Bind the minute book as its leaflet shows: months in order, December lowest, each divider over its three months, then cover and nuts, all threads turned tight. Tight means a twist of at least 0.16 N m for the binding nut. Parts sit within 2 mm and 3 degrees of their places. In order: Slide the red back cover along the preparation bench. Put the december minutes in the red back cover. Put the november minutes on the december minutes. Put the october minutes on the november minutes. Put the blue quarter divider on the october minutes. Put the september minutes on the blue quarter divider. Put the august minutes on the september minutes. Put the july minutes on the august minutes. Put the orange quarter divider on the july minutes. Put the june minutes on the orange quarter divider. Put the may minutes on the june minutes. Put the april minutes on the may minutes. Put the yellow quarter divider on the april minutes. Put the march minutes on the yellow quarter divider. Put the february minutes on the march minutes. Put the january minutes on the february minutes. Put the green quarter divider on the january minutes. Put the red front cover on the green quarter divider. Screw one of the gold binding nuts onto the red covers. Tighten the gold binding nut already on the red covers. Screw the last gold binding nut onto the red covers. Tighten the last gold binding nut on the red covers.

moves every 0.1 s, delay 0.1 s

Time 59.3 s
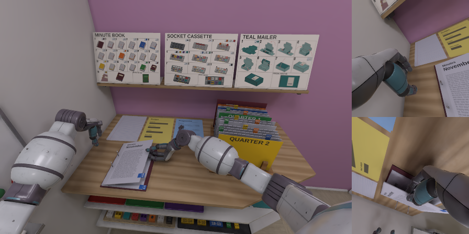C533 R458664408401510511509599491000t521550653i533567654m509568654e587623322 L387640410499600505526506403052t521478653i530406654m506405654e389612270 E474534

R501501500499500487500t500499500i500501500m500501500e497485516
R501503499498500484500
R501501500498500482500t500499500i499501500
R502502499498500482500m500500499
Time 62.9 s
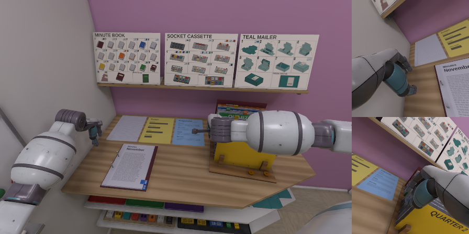C533 R542627407507594534520466592014t522541653i534575654m509575654e638562319 L387640410499600505526506403052t521478653i530406654m506405654e389612270 E474534

R509500498
R513500497
R514500497
R515500497
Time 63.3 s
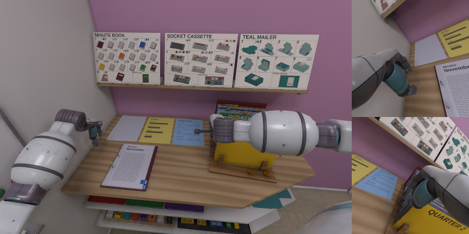C533 R547627406507594534520466592014t522541653i534575654m509575654e641559316 L387640411499600506526506403052t521478653i530406654m506405654e389612271 E474534

R515500497499501500500
R514500497
R511500498
R507500499
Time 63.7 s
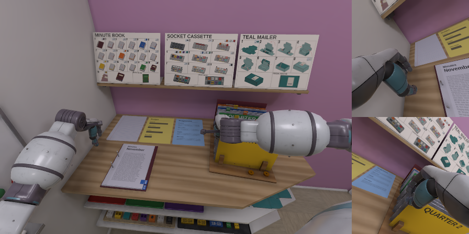C533 R552627405507594533521466592014t522541653i534575654m509575654e644556312 L387640411499600506526506403052t521478653i530406654m506405654e389612271 E474534

R503500499t499500500
hold
hold
Rm499500501
Rt500502500m500499501
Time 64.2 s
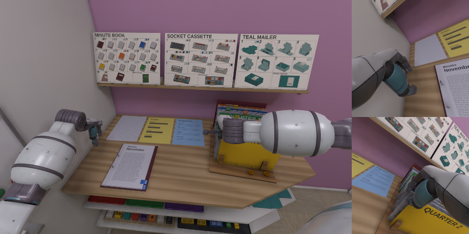C533 R553627405507594533521466592014t521541653i534575654m509576655e644555312 L387640411499600506526506403052t521478653i530406654m506405654e389612271 E474534

Rt500505500i500496500m500495500
Rt500505500m500494499
Rt500505500i500496500m500493499
Rt500505500i500496501m500494500
Rt500505500i500496501m500499500
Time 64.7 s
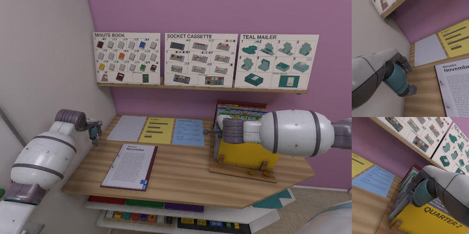C533 R553627405507594533521466592004t522546653i534571654m509570655e644555312 L387640411499600506526506403052t521478653i530406654m506405654e389612271 E474534

Rt499505500i500495500m500501499
Rt500505498i499497498m499495498
Rt501514494i498493496m499489495
Rt503523490i497489495m498484493
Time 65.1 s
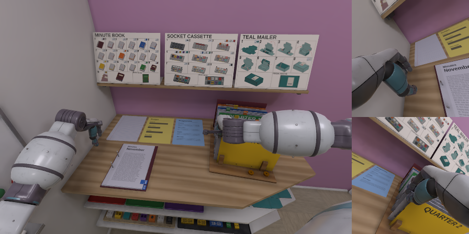C533 R553627405507594533521466592000t521549653i533567654m509569655e644555312 L387640411499600506526506403052t521478653i530406654m506405654e389612271 E474534

Rt503526488i498489495m498484492
Rt504525489i498490496
R501500500
Ri498495498m500483492
